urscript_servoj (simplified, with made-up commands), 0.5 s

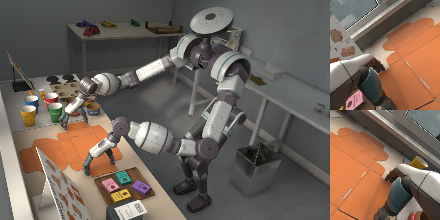R joints 75 33 -38 87 34 -79 30, 864 -238 777, -10 0 -99, 99 -1 -10, 111, tips 22 -7 153, 30 123 154, 6 126 154. L joints 74 28 -37 87 30 -80 31, 869 192 776, -9 0 -100, -100 0 9, 113, tips 22 7 153, 30 -124 154, 5 -130 154. Torso joints 388. Base. Camera 1297 1310 1784, -50 -72 -48, -85 52 11
right: servoj([1.3022, 0.5778, -0.6643, 1.5239, 0.5976, -1.3802, 0.5277])
right: rq_move(17)
right: set_thumb([0.022, -0.007, 0.153])
right: set_index([0.030, 0.123, 0.154])
right: set_middle([0.006, 0.126, 0.154])
left: servoj([1.2934, 0.4970, -0.6502, 1.5244, 0.5216, -1.4029, 0.5419])
left: rq_move(12)
left: set_thumb([0.022, 0.007, 0.153])
left: set_index([0.030, -0.124, 0.154])
left: set_middle([0.005, -0.130, 0.154])
set_torso([0.388])
set_base([0.000, 0.000, 0.0000])

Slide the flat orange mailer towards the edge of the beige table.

right: servoj([1.2061, 0.6478, -0.6406, 1.7128, 0.6001, -1.4468, 0.6008])
right: rq_move(22)
right: set_index([0.030, 0.123, 0.155])
right: set_middle([0.007, 0.120, 0.156])
left: servoj([1.2037, 0.5587, -0.6258, 1.7054, 0.5376, -1.4942, 0.6034])
left: rq_move(25)
left: set_index([0.030, -0.123, 0.155])
left: set_middle([0.006, -0.119, 0.155])
set_base([0.000, 0.000, -0.0001])
